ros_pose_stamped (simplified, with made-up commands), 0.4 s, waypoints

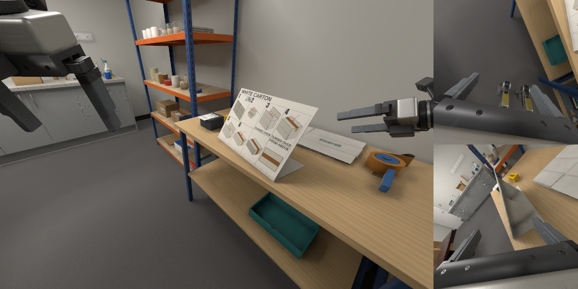R 545 -386 253, 69 57 -44, 35 -80 -48, 110. L 345 210 340, 25 1 -97, 0 -100 -1, 110. Base. Camera 130 -1 425, 86 -1 -50, -1 -100 0
right_pose: {position: {x: 0.5452, y: -0.3856, z: 0.2531}, orientation: {x: -0.846, y: -0.051, z: -0.429, w: 0.312}}
right_gripper: {position: 0.1100}
left_pose: {position: {x: 0.3445, y: 0.2101, z: 0.3397}, orientation: {x: -0.992, y: -0.001, z: -0.127, w: 0.005}}
left_gripper: {position: 0.1100}
base: {forward: 0.0000, left: 0.0000, turn_left: 0.000}

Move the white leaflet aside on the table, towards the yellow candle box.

right_pose: {position: {x: 0.5452, y: -0.3861, z: 0.2531}, orientation: {x: -0.846, y: -0.051, z: -0.429, w: 0.312}}
left_pose: {position: {x: 0.3445, y: 0.2100, z: 0.3398}, orientation: {x: -0.992, y: -0.001, z: -0.127, w: 0.005}}
base: {forward: 0.0000, left: 0.0000, turn_left: 0.086}
